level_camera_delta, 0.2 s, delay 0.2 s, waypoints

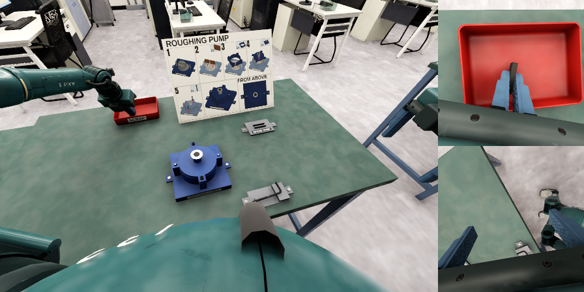R 397 292 237, 0 100 1, 0 1 -100, 110. L -360 453 588, 1 90 43, 100 -1 0, 7. Base. Head 10 49. Camera 487, 0 75 66, 100 0 0

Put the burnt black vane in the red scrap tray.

R500499500500500500501 L500502500499501500517 B500500500 E501496
